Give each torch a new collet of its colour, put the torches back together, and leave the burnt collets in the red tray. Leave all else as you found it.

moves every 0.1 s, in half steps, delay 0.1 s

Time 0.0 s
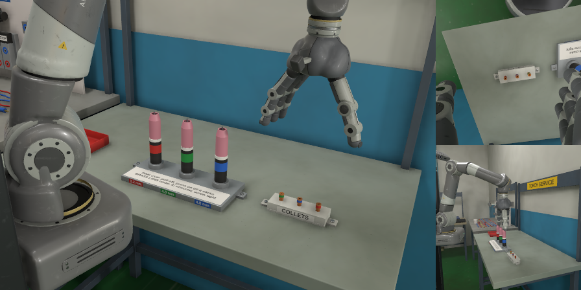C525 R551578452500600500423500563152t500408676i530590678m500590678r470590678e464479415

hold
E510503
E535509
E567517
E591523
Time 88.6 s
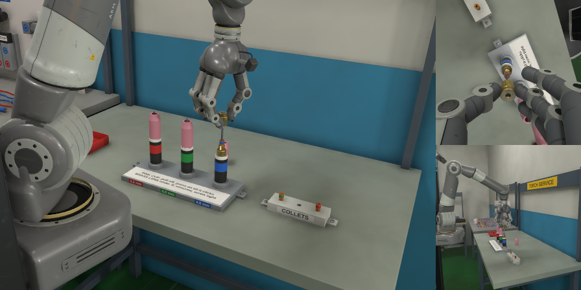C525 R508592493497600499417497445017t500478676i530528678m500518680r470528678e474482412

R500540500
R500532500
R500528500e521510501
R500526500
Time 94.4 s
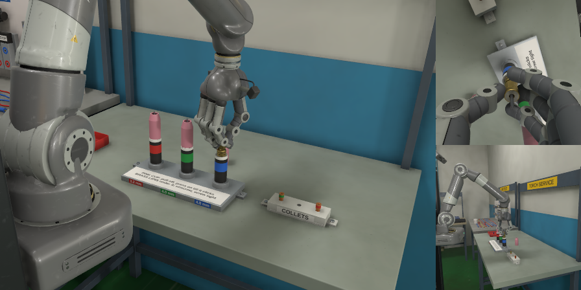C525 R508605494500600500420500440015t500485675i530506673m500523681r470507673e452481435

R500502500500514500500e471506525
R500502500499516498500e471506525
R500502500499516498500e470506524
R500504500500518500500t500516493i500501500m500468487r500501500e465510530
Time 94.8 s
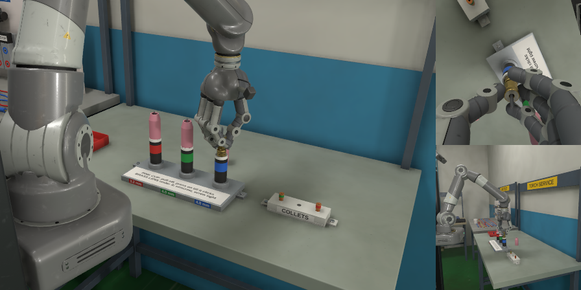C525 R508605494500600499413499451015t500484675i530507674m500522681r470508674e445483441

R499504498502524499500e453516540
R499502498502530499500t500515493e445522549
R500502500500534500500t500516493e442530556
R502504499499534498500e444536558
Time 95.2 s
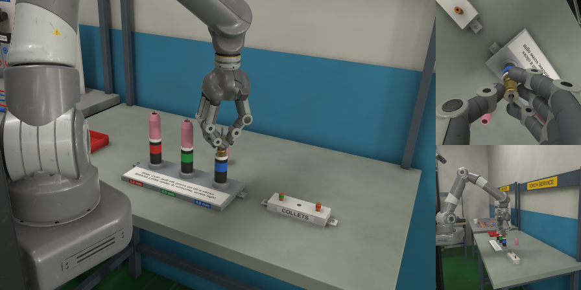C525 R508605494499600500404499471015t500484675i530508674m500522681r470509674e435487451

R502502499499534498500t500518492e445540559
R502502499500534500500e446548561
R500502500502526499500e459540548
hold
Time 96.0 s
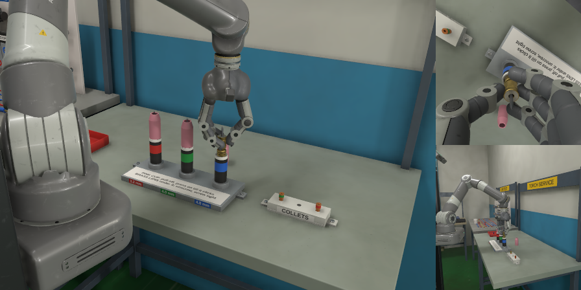C525 R508605493500600500400500496015t500484675i530508674m500522681r470509674e423496463

R496502501500498500500t500499500i500501500m500501500r500501500e486514511
R493502501500496500500t500498500i500502500m500502500r500502500e484516512
R493502501499486498500t500498499i500504500m500503499r500504500e486512511
R496502501500468500500t500497499i500505500m500504499r500505500e494504505
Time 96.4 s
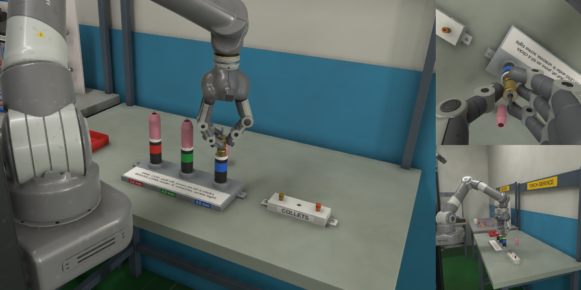C525 R508605494500600500400500491021t500480676i530510674m500524681r470510674e420499466

R497502500500432500500t500494499i500509502m500505498r500509502
R499502498500400500500t500494500i500510503m500501498r500510503
R500500497500388500500t500494500i500509503m500499498r500508503
R502498499500386500500t500498501m500498499r500505502
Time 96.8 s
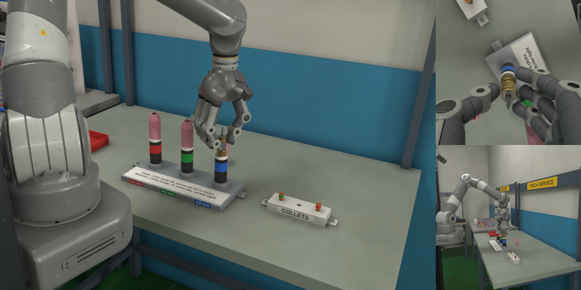C525 R507606493500600500428500431029t500474675i530521677m500526679r470521677e427492458

R500498500500384500500i500503501m500498499r500503501
R500500500500384500500
R500500500500384500500t500501500i500501501
R500500500500384500500m500499500
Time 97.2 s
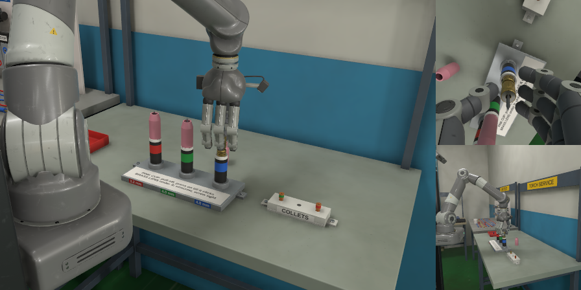C525 R507606493500600500498500400028t500473676i530523678m500525678r470523678e434487450

R500498500500388500500
R500498500500390500500
R500500500501392502500
R500500500501394502500
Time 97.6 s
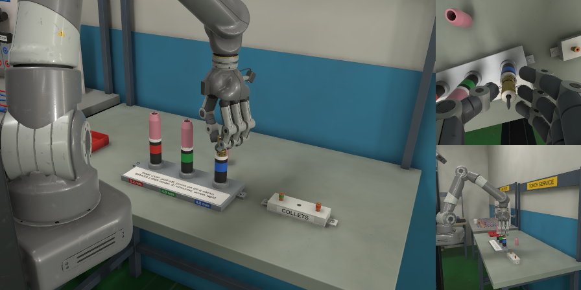C525 R507606494500600500581500442027t500473676i530524678m500524678r470523678e443483441

R500500500500396500500
R500500500500396500500
R500500500500396500500
R502500499500398500500
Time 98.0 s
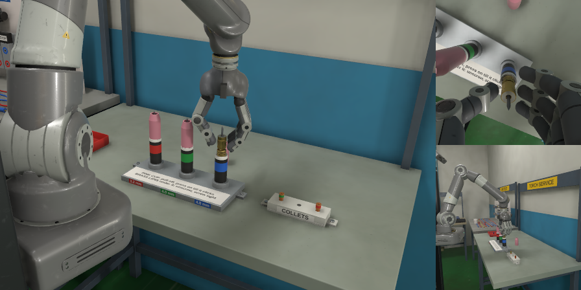C525 R508606494500600500598500518027t500473676i530524678m500524678r470523678e447482438

R499500498500398500500
R499500498500398500500
R500500500501400502500
R500500500500400500500
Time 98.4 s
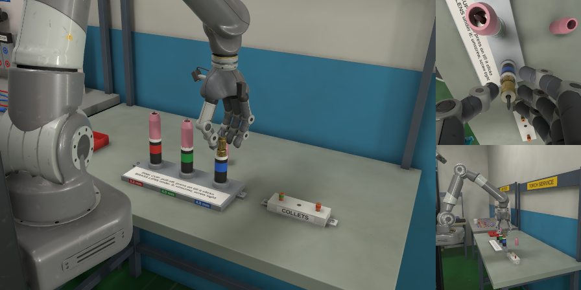C525 R507606494500600500557500582027t500473676i530524678m500524678r470523678e450481435

R500500500500400500500e505500496
R500500500500400500500
R500500500500400500500
R502500499500400500500
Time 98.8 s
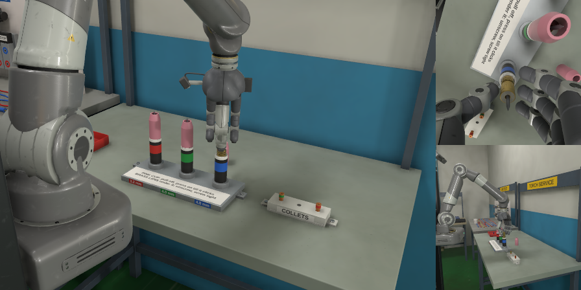C525 R507606494500600500483500599027t500473676i530524678m500524678r470523678e452481434

R502500499500398500500
R500500500500400500500
R500500500500410500500
R500500500500420500500
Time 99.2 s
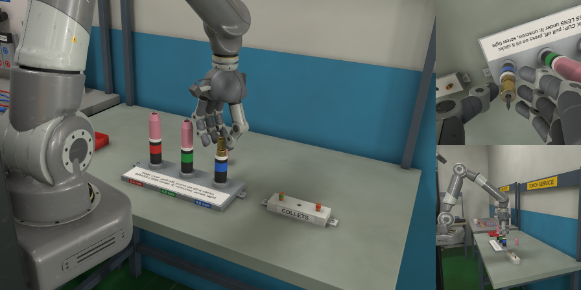C525 R508606493500600500421500561027t500473676i530524678m500524678r470523678e454481432

R500500500500420500500
R500500500500412500500
R500500500500406500500
R500500500500428500500
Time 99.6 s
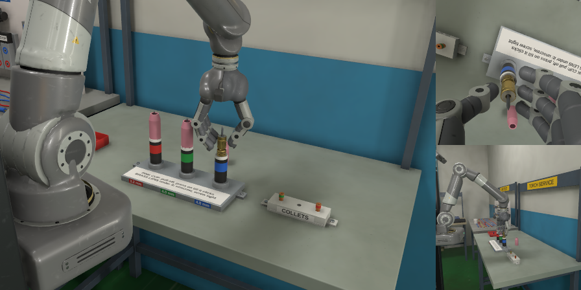C525 R508606493500600500400500508027t500473676i530524678m500524678r470523678e455480431

R500500500500462500500
R500500500500480500500
R500500500500486500500
R500500500500486500500
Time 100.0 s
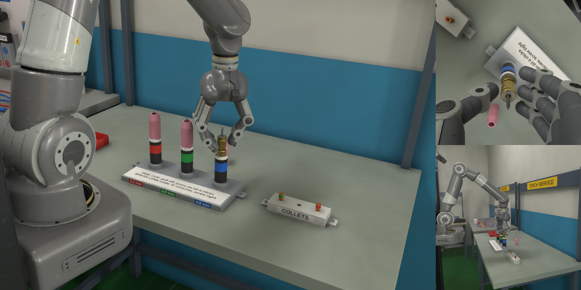C525 R507606494500600500403500477027t500473676i530524678m500524678r470523678e456480430

R500500500500486500500
R500498500500486500500
R500498500500486500500
R500500500500486500500
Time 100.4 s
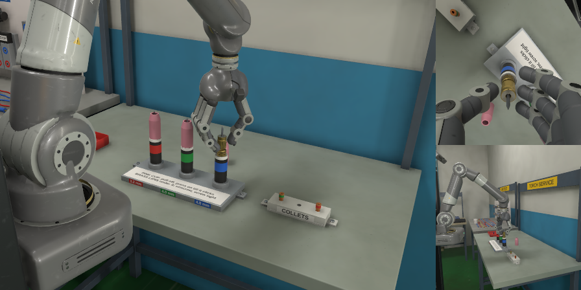C525 R507605494500600500405500467027t500473676i530524678m500524678r470523678e456480430

R500500500500486500500
R500500500500486500500
R500500500500486500500
R500500500500486500500e508500494
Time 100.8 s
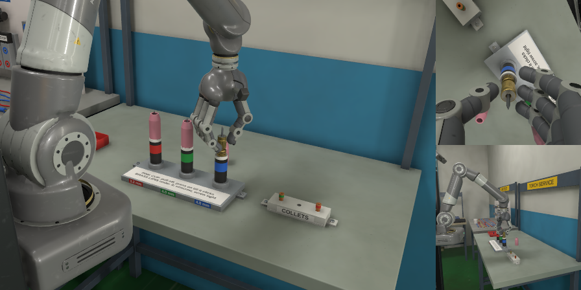C525 R507606494500600500410500457027t500473676i530524678m500524678r470523678e456480430

R500500500500486500500e516500488
R502502499500486500500e523500484
R502500499500486500500e525502480
R500498500500490500500
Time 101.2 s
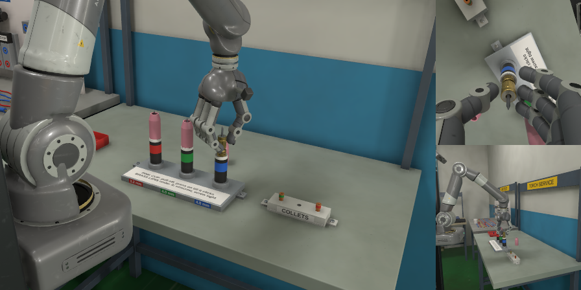C525 R508606494500600500416500446027t500473676i530524678m500524678r470523678e461481427

hold
R498500501
hold
Rt500502500i500497500m500498500r500499500
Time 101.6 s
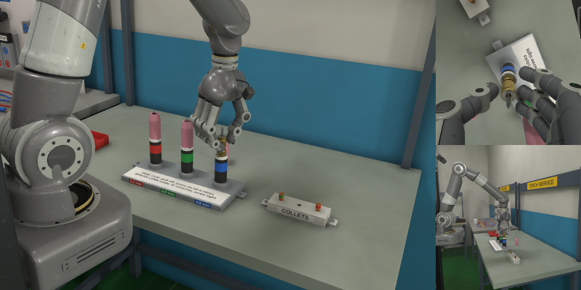C525 R507606494500600500417500445027t500473676i530524678m500524678r470523678e461481426

Rt500511500i500495500m500490500r500490500
Ri500495500m500490500
R503500500500502500500t500505500i500495500m500495500r500496500
Rt500499499i500495499m500501499r500497500
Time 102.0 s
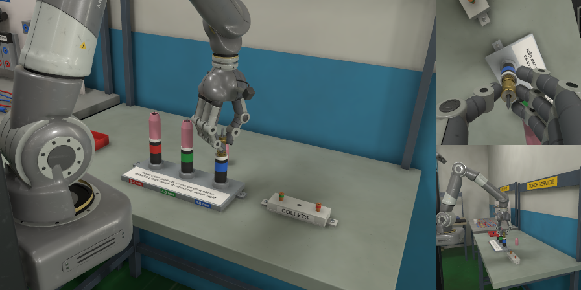C525 R508605494500600500416500445017t500479677i530519678m500520679r470515678e461481426

R504502502t500505498i500498499m500495498r500499500
R506500501500502500500t500519492i500492497m500487496r500492497
R506500501500512500500t500531485i500486494m500479493r500485494
R503500500500526500500t500534481i500484493m500474490r500483492
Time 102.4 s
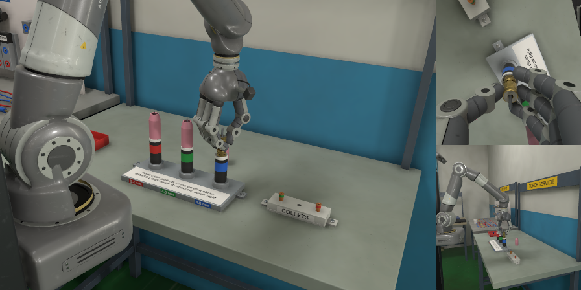C525 R508606494500600500414500449015t500484675i530510675m500523679r470508675e462481427

R500498497500554500500t500531483i500490495m500472489r500489495
R499498496500584500500t500528485i500496499m500470489r500496499
R496498495502600499500t500524488i500501502m500471490r500501502
R496500495502602499500t500521490i500503502m500475492r500503502
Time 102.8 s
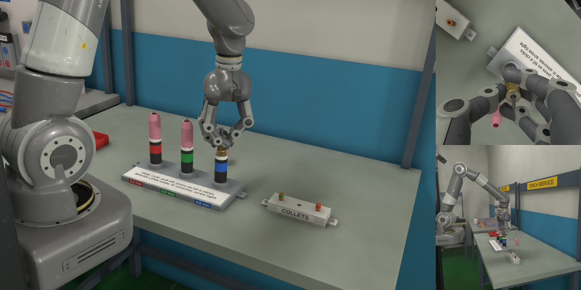C525 R509606493500600500400500503014t500487674i530501672m500525680r470498671e461481427

R495500497499602498500t500517492i500504502m500477493r500504502
R495500497499602498500t500514494i500505502m500479494r500505502
R495500497500602500500t500511495i500506502m500481494r500506502
R494500499500600500500t500509496i500505502m500482495r500505502
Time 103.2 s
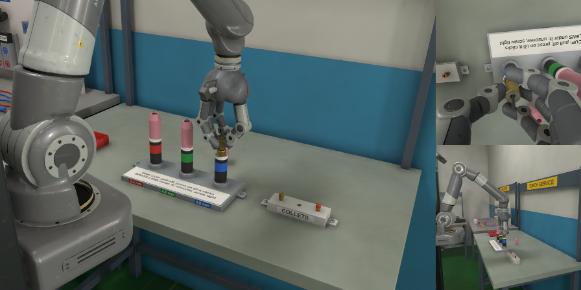C525 R509606492500600500424500565015t500486675i530505674m500524680r470502673e459481428

R496500501499598498500m500480493
R496500501499598498500m500480493
R496500501500596500500t500513494i500499500m500479493
R497500500500596500500t500515493r500499499
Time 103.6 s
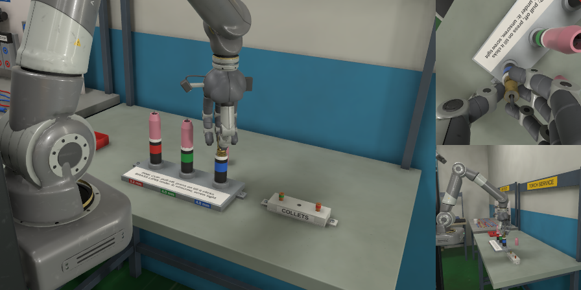C525 R508606492500600500489500599016t500484675i530509675m500523679r470506675e457480428

R497500500500596500500t500516493i500498499m500479493r500498499
R497500502500596500500t500516493
R497500502498598501500m500478492
R498500504498598501500
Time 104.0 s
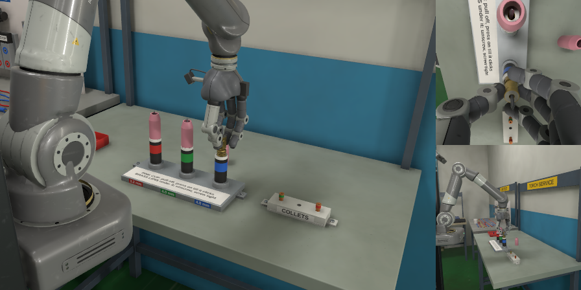C525 R507606492500600500559500581015t500484675i530507674m500523680r470505674e456480429

R498500504500596500500
R500500503500596500500
R500500503500596500500
R501500504500598500500
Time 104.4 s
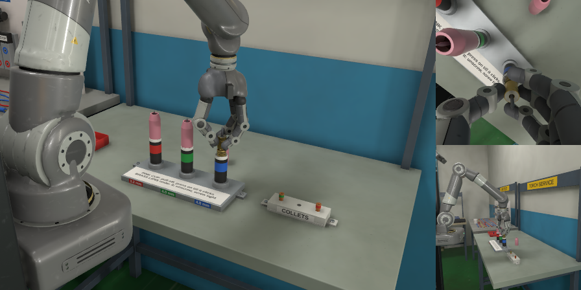C525 R506606493500600500599500510015t500484675i530507674m500523680r470505674e454480431

R502500503500600500500
R502502503498602501500
R502502503500602500500
R504500502500600500500
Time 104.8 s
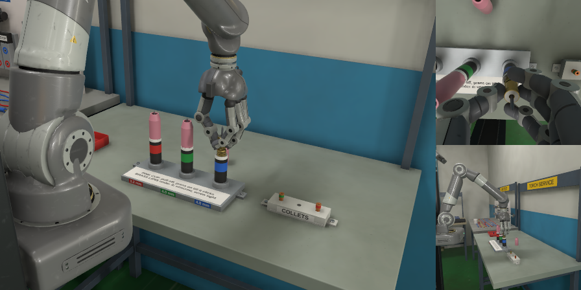C525 R507606494500600500578500438015t500484675i530507674m500523679r470505674e452481433

R504500502500600500500
R504502502500602500500
R504500499500602500500
R504500499500600500500
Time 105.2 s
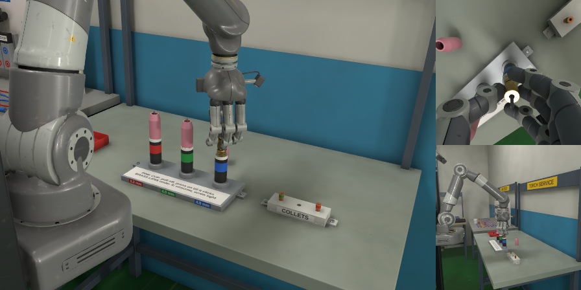C525 R507606495500600500512500401015t500484675i530507674m500523679r470505674e451481435

R504502499500600500500
R503500498500600500500t500515494
R503500498500586500500
R502502499500556500500
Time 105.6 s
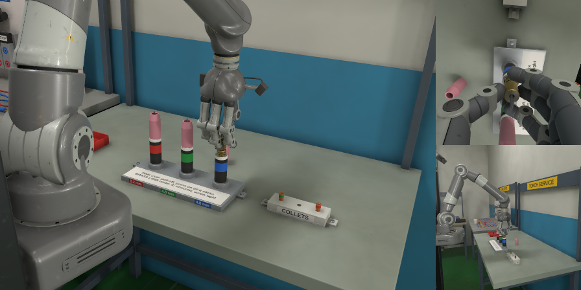C525 R508606494500600500443500418015t500484675i530507674m500523680r470504674e449482438

R502500499500534500500
R500500497500526500500t500514494
R500502497502526499500
R500500497502526499500t500513494i500501500r500501500
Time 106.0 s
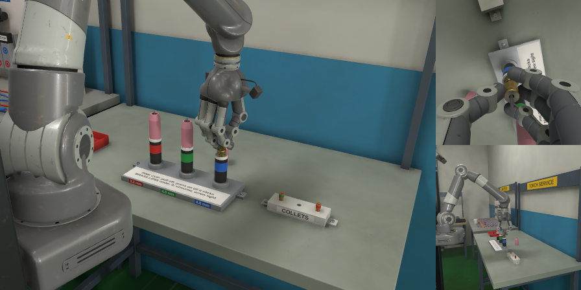C525 R508606494500600500425500433015t500484675i530507674m500523679r470504674e448482438

R502500499500526500500t500513495r500501501
R502502499500524500500
R500502497500524500500t500514494i500499500e479504519
R500502497500528500500e460512540
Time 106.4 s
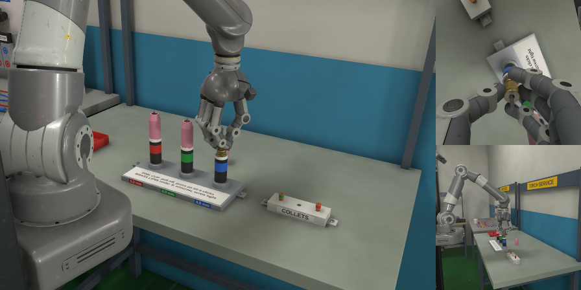C525 R509606494500600500414500449015t500484675i530508674m500523679r470506675e446482440

R499502498500530500500e447520549
R499502498500532500500t500513495i500500501e444524552
R500502497500532500500e445530556
R500502497499532498500e445534556
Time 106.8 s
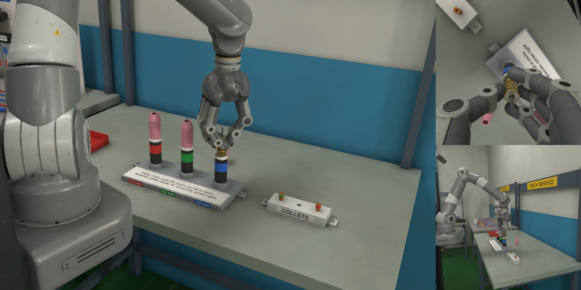C525 R509606494499600500404499472015t500484675i530507675m500523679r470506675e435487451

R499502498499532498500t500511496i500501500m500480493e446540558
R500502497500534500500t500510496i500502500m500481494r500501500e448546559
R500502500500526500500m500482494e460540547
Rt500509496m500480493
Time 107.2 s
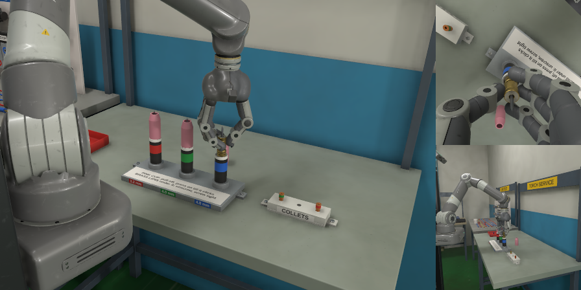C525 R509606493500600500400500495016t500484676i530509675m500523680r470506675e424496462

Rt500510496
Rt500511496m500479492
Rt500512495i500499500m500478492r500499500
Rt500506498m500489497e495506504
R500500500t500499500i500501500m500500501r500501500e490510510
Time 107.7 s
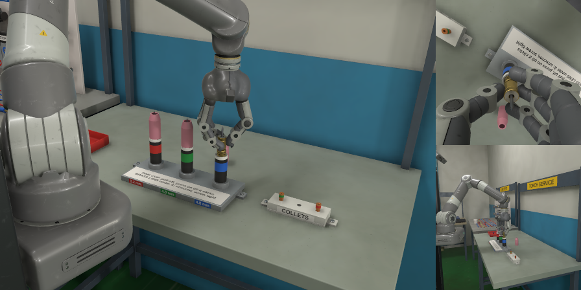C525 R509606493500600500400500495015t500484676i530509675m500523679r470506675e424497463

R497500500t500498500i500502500m500501500r500502500e486510511
R494502499500498500500t500497500i500504500m500502499r500504500e485510510
R494502499500492500500t500497499i500505500m500504499r500505500e486512508
R496500501500480500500t500493499i500509501m500507499r500512501e489510509
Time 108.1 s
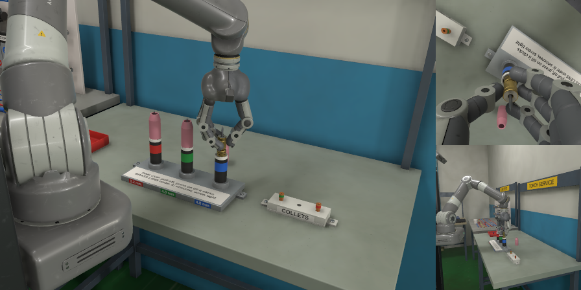C525 R508606493500600500400500495020t500481676i530510675m500524680r470508675e421499465

R497500500500452500500t500493499i500510502m500502499r500512502
R499500498500414500500t500493500i500508502m500497499r500510502
R502500499500392500500t500497501i500505502r500506502
R502500499500386500500t500500501i500503501
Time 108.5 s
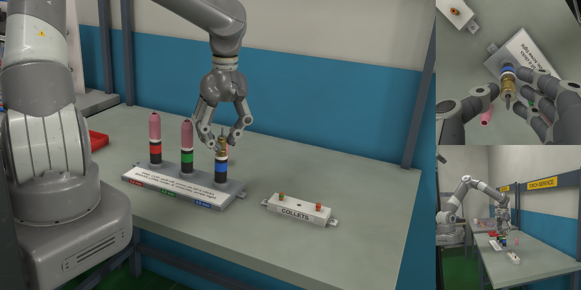C525 R507606494500600500410500457031t500474675i530521677m500528678r470520677e423496462

R500500500500384500500r500502501
R500498500500384500500t500501500m500499500
R500498500501384502500i500501500r500501500
R500500500501384502500
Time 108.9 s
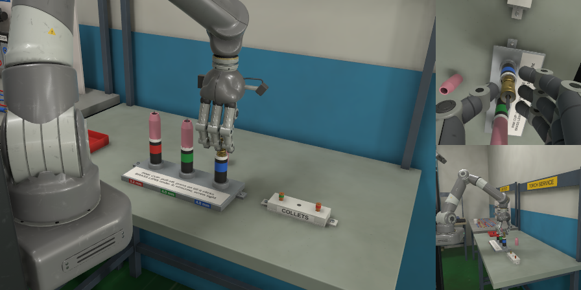C525 R508606493500600500476500403028t500473676i530523678m500525678r470523678e434487451

R500500500502386499500
R500498500502388499500
R500498500500392500500
R500500500500394500500
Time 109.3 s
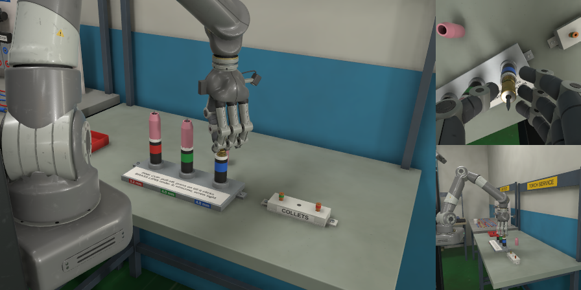C525 R508606493500600500560500420028t500473676i530524678m500524678r470524678e441483443

R500502500500394500500
R499500498500396500500
R500500500500396500500
R500500500500396500500
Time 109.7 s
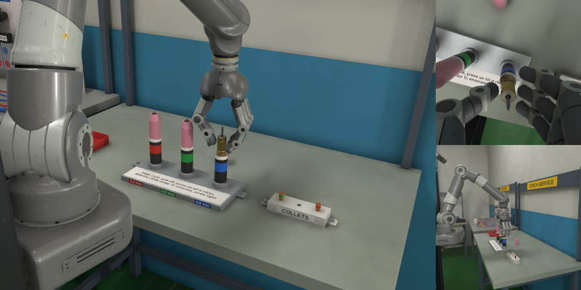C525 R507606493500600500600500499028t500473676i530524678m500524678r470524678e447482438

R500498500500398500500
R500500500500400500500
R500500500500400500500e508500497
R500500500498400501500
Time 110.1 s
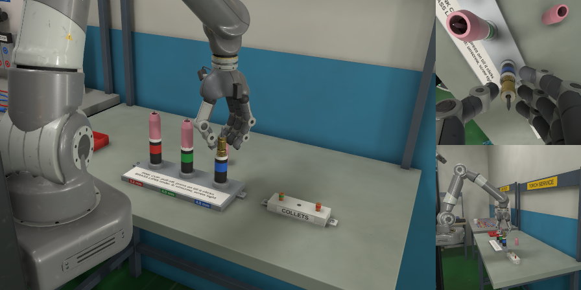C525 R508606493501600500571499570028t500473676i530524678m500524678r470524678e449481436

R500500500498400501500
R502500499500400500500
R500500500501400502500
R500500500500400500500
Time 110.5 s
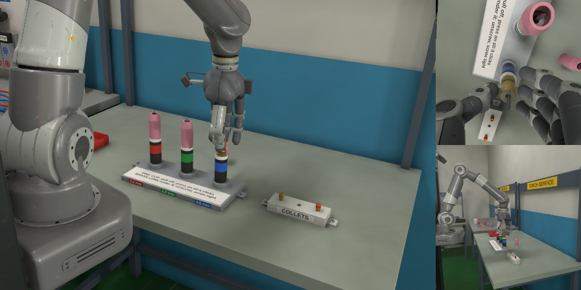C525 R508606493500600500502500600028t500473676i530524678m500524678r470524678e452481434

R500500500500400500500
R500500500500400500500
R502500499500404500500
R500500500500414500500
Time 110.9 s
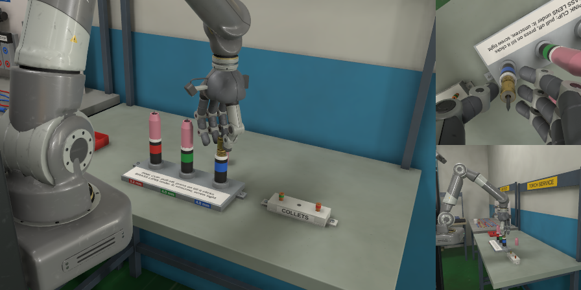C525 R508606493500600500432500574028t500473676i530524678m500524678r470524678e454481432

R500500500500420500500
R500500500500418500500
R500500500500408500500
R500500500500412500500
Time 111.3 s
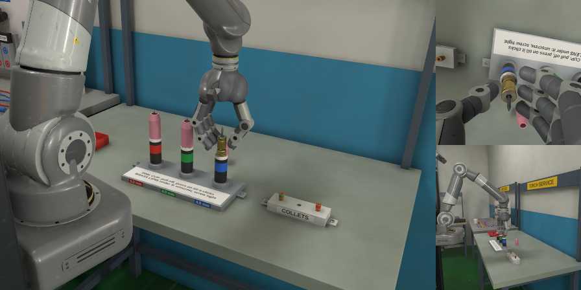C525 R508606493500600500402500517028t500473676i530524678m500524678r470524678e456481431

R499500498500444500500
R500500500500474500500
R500500500500484500500
R500500500500486500500
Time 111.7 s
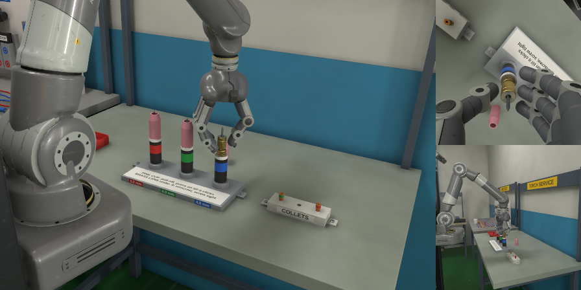C525 R508606494500600500402500479028t500473676i530524678m500524678r470524678e456480430

R500500500500486500500
R500498500500486500500
R500500500500486500500
R500500500500486500500
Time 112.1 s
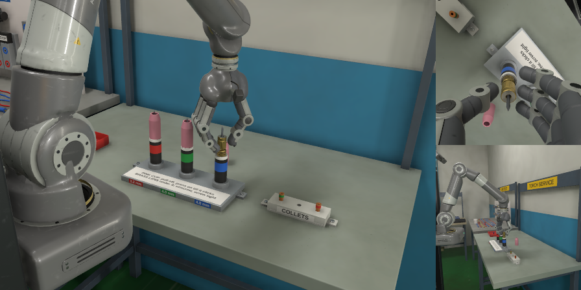C525 R508606493500600500405500470028t500473676i530524678m500524678r470524678e456480430

R500500500500486500500
R500500500500486500500
R500500500500486500500
R499500498500486500500
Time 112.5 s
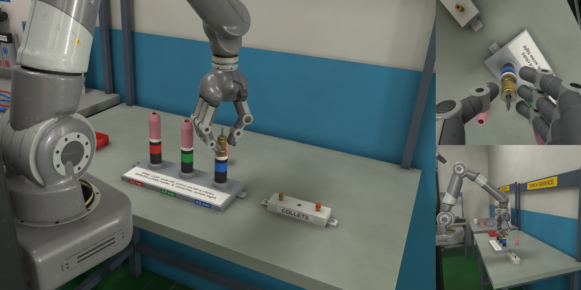C525 R508606494500600500409500458028t500473676i530524678m500524678r470524678e457480430

R500500500500486500500e511500491
R500500500500486500500e522500485
R502500499500486500500e528502480
R502500499501488502500
